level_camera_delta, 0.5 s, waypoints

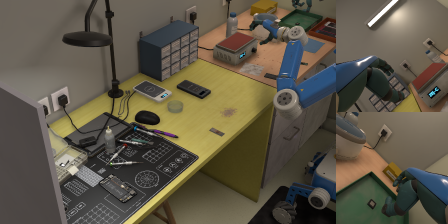R 764 1013 2415, -17 98 11, -80 -21 56, 22, tips 17 22 106, 17 73 108, 6 44 74. L 408 888 1829, -48 73 49, 50 69 -53, 63, tips 15 -8 124, 21 -86 126, 5 -85 125. Base. Camera 1848, 0 59 81, 100 0 0

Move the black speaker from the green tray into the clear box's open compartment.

R505511510499500497501t500500500i500499500m500500500 L500500500500500500501t500500500i500500500 B500500500
